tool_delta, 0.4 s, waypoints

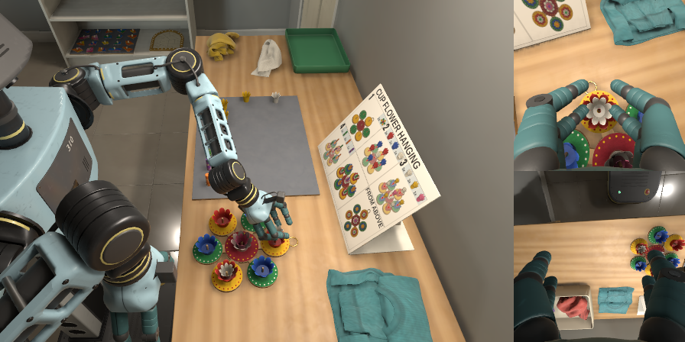R -143 519 181, 0 100 0, -2 0 100, 112, tips 19 -66 131, 19 66 131, -19 66 131, -19 -66 131. L 86 792 474, 62 77 -17, -26 0 -97, 25, tips 19 21 131, 19 -21 131, -19 -21 131, -19 21 131. Base. Camera 881, 2 76 65, 100 -3 0

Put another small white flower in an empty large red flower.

R500500500500500500500i500500500m500500500r500500500 L488500513500500500501t500500500i500500500m500504499r500496499 B500500500
